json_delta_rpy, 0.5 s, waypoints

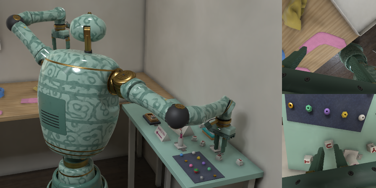R 306 -620 62, 0 0 -100, 20 98 0, 26. L 349 476 335, 0 0 -100, 0 -100 0, 110. Base. Camera -990 -1112 823, 76 55 -36, 60 -80 3

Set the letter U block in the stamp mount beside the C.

{"right": {"position": {"x": -0.6, "y": -1.0, "z": -38.8}, "rotation": {"roll": -0.3, "pitch": 0.2, "yaw": 0.9}}, "left": {"position": {"x": 0.3, "y": 0.1, "z": -0.1}}, "base": {"forward": 0.0, "left": 0.1, "turn_left": 0.0}}
